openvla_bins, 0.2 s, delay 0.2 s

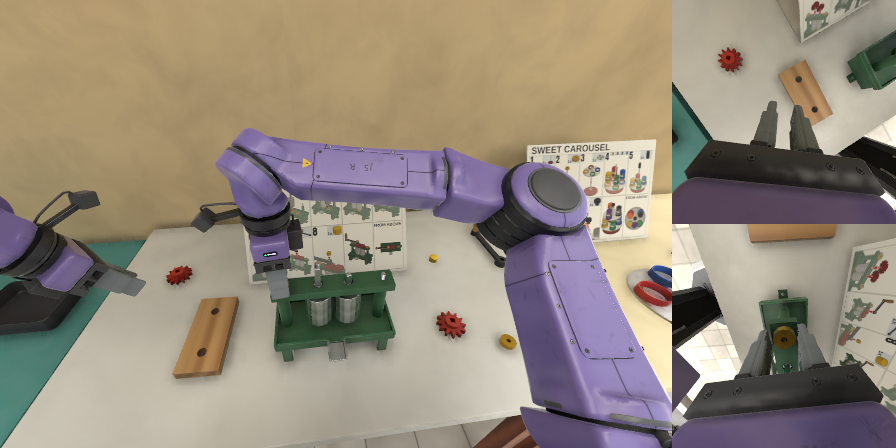R -97 97 448, 0 79 61, -22 -59 78, 38. L -359 102 455, 26 48 84, 83 33 -45, 22. Base. Camera 538, 0 -80 -60

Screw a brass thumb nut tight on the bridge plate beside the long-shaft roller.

128 128 128 128 61 77 103 128 128 128 128 128 128 59 128 128 128
